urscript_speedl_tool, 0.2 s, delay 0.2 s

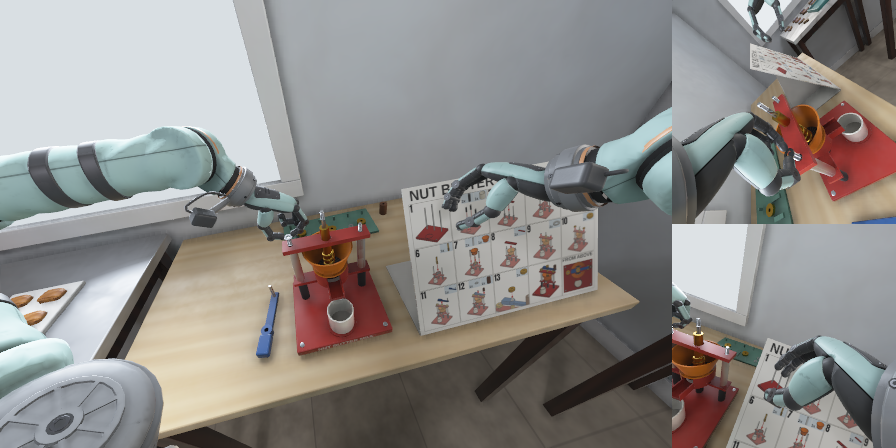R 165 215 271, -49 86 13, -4 -18 98, 26, tips 13 20 105, 20 59 105, 6 59 105. L -115 279 316, 0 100 0, -93 0 -37, 4, tips 14 -26 91, 15 -49 92, 5 -38 54. Base. Head 28 29. Camera 1324, -6 63 78, 100 9 0

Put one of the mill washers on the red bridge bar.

speedl(in_tool([0.000, 0.000, 0.000, 0.00, 0.00, 0.00]), a=5) # right
rq_move(172) # right
set_thumb([0.000, 0.000, 0.000]) # right
set_index([0.000, 0.000, 0.000]) # right
set_middle([0.000, 0.000, 0.000]) # right
speedl(in_tool([0.004, -0.004, 0.002, 0.00, 0.00, 0.00]), a=5) # left
rq_move(255) # left
set_thumb([0.000, 0.000, 0.000]) # left
set_index([0.000, 0.000, 0.000]) # left
set_middle([0.000, 0.000, 0.000]) # left
set_base([0.000, 0.000, 0.00])
set_head([0.00, 0.00])
